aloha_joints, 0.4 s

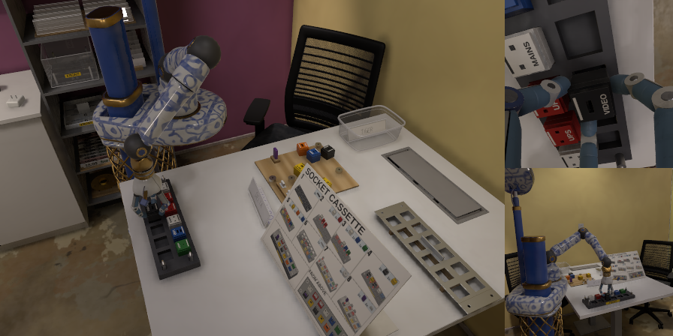R joints 44 57 -55 112 67 49 55, 94 -429 66, 0 -2 -100, -98 20 -1, 42, tips 0 -29 146, 27 15 146, -24 14 146. Torso joints 525. Base. Camera 578 -1227 962, -15 75 -64, 98 18 -2
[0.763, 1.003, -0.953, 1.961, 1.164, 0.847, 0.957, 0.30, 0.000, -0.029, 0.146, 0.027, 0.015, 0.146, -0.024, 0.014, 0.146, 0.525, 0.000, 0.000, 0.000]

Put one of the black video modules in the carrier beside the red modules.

[0.772, 1.001, -0.930, 1.980, 1.203, 0.810, 0.910, 0.19, 0.000, -0.017, 0.141, 0.013, 0.004, 0.140, -0.014, 0.008, 0.141, 0.525, 0.000, 0.000, 0.000]
